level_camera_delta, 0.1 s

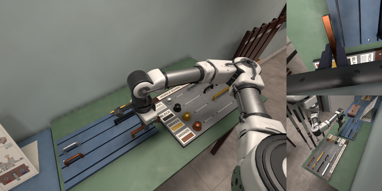R -34 488 307, -1 100 0, -54 0 84, 11. Base. Camera 613, -6 71 70, 100 8 0

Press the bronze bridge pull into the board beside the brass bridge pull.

R552500520500500499489 B500500500
